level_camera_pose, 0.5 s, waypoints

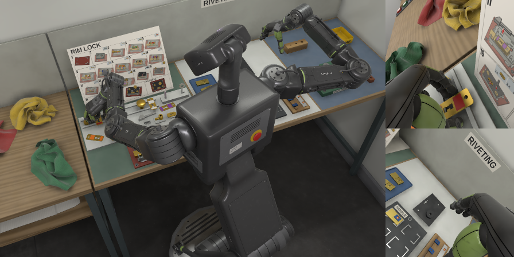R 310 1068 1367, -1 100 0, -59 -1 81, 96, tips 15 -12 123, 21 106 124, 4 106 125, -13 107 122, -28 104 102. L -455 1326 1196, -2 100 -1, 93 2 38, 40, tips 15 -19 124, 24 -75 125, 6 -73 125, -10 -40 66, -21 -39 59. Base. Camera 2169, -2 76 65, 100 2 0
R578767592499600500441499581096t500500500i500500500m500500500r500500500l500500500 L386832549498600499593502538040t500500500i500500500m500500500r500500500l500500500 B500500500

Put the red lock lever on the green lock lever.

R577767592 L386832549498600499593502537015t501493500i500510500m500511500
